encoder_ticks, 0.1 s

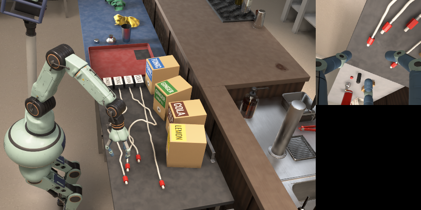R joints 41 13 104 -4 45 -37, 350 -356 192, 5 -24 -97, 100 -1 6, 71, tips 0 -43 147, 37 22 146, -37 22 146. Torso joints 261. Base. Camera 194 -1452 1504, 21 72 -67, 97 -23 7
2519,2195,3231,2002,2563,1628,71,0,-43,147,37,22,146,-37,22,146,261,0,0,2048

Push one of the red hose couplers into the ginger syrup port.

2488,2253,3240,1952,2477,1664,71,0,-44,147,38,22,146,-38,22,146,261,0,0,2048
